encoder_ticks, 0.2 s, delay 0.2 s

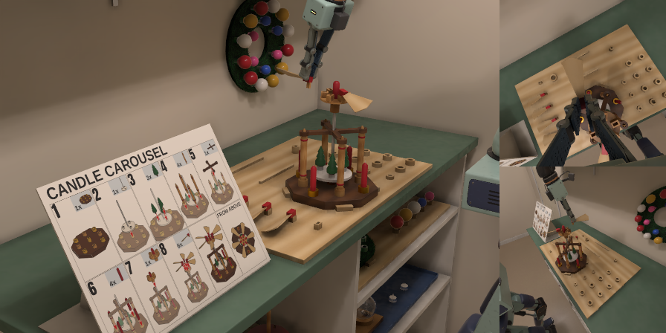R joints -16 6 -7 107 -8 48 27, 525 52 313, 33 -6 -94, -23 -97 -1, 11. Torso joints 415. Base. Camera -272 1395 649, 55 -76 -35, -81 -59 0
1865,2120,1972,3266,1955,2599,2360,11,415,0,0,2048

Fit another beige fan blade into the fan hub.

1840,2055,1964,3321,1872,2650,2594,0,415,0,0,2048
